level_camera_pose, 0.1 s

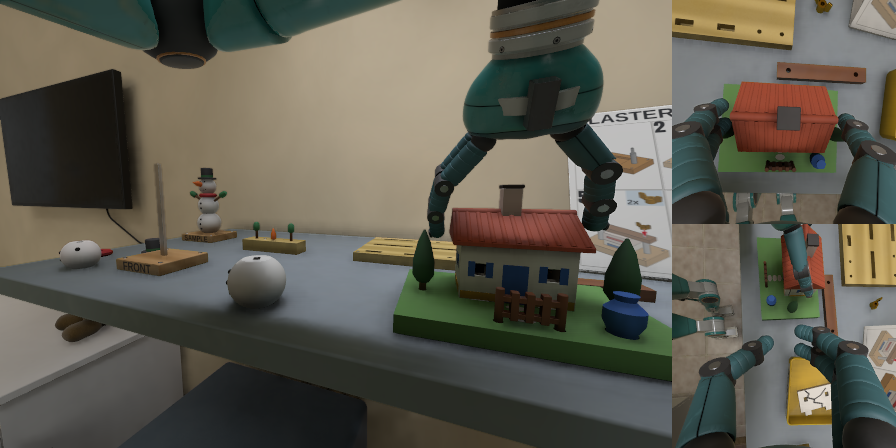R 304 -53 163, -38 88 29, 36 -14 92, 22, tips 0 -20 145, 12 20 147, -12 19 146. L 175 25 274, 21 87 44, 94 -5 -35, 121, tips 0 70 145, 12 -68 146, -12 -68 146. Base. Camera 122, 0 11 99, 100 0 0
R576487291462588529536486592022t500500500i500500500m500500500 L544506318521587544594495465121t500500500i500500500m500500500 B500500500

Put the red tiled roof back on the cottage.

L544506318521587544594495465122
